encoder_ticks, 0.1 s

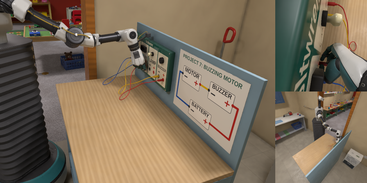R joints 40 40 46 15 -75 127, 510 -670 968, 66 1 -75, -61 -58 -54, 4, tips 13 33 106, 18 59 109, 7 44 63, -10 43 56, -22 42 51. Torso joints 445. Base. Camera -656 -1305 1464, 77 45 -45, 52 -85 5
2508,2499,2570,2220,1189,3491,4,13,33,106,18,59,109,7,44,63,-10,43,56,-22,42,51,445,0,0,2048

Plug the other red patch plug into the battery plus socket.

2469,2508,2631,2239,1162,3512,16,16,25,107,17,67,108,7,43,70,-10,41,59,-22,41,54,445,0,0,2048
